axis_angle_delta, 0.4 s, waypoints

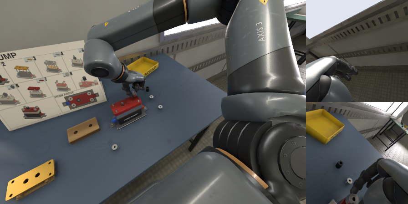R 469 -162 941, 0 1 -100, 28 -96 -1, 7, tips 16 29 123, 25 60 124, 6 45 63, -14 43 56. L 313 567 1011, 0 1 -100, -70 -71 -1, 96, tips 17 13 122, 29 -106 123, 6 -107 125, -18 -107 121. Base. Camera 118 -40 1285, 57 -35 -74, -52 -85 0

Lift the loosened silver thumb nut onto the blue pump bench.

right position: 0.2 -0.3 0.0; rotation: 0.00 0.00 1.00 55.1; gripper: 0.0; thumb: 0.4 2.3 -0.8; index: -0.2 -2.1 -0.9; middle: 0.0 0.0 0.0; ring: 0.0 0.0 0.0
left position: 0.0 0.0 0.1; rotation: 0.97 0.21 -0.08 0.2
base: 0.0 0.0 0.0
